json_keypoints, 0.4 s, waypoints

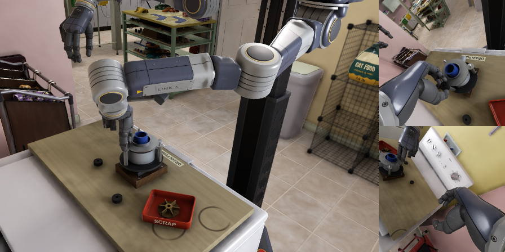R 484 -325 273, 0 0 -100, 88 47 0, 46, tips 15 17 124, 23 77 125, 6 77 125, -10 40 66, -22 39 59. L 556 0 143, 0 0 -100, 63 78 0, 19, tips 16 -28 124, 24 -62 125, 6 -62 124, -10 -43 56, -22 -41 52. Base. Camera 913 550 567, -64 -59 -49, -71 70 7
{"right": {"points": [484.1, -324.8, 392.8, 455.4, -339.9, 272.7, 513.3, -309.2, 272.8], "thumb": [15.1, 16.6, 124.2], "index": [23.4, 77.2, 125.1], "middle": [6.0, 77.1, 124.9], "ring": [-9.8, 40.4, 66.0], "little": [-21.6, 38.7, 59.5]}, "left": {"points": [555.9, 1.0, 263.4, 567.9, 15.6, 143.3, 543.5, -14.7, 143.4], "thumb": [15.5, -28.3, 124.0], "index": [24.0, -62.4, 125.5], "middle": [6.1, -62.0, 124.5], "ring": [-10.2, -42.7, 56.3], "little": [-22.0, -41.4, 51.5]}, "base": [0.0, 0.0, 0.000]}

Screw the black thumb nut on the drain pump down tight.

{"right": {"points": [484.2, -325.6, 392.5, 455.2, -340.7, 272.4, 513.5, -309.8, 272.6], "thumb": [15.3, 16.5, 124.2], "index": [23.4, 76.8, 125.5], "middle": [6.0, 77.9, 124.8], "ring": [-9.9, 40.3, 65.5], "little": [-21.4, 38.6, 59.4]}, "left": {"points": [556.8, 1.3, 264.9, 563.3, 22.9, 144.9, 549.9, -20.5, 144.9], "thumb": [15.5, -25.0, 124.2], "index": [24.1, -64.9, 125.8], "middle": [6.1, -65.6, 124.5], "ring": [-10.5, -42.2, 55.7], "little": [-22.1, -41.4, 50.5]}, "base": [0.2, -0.1, 0.000]}
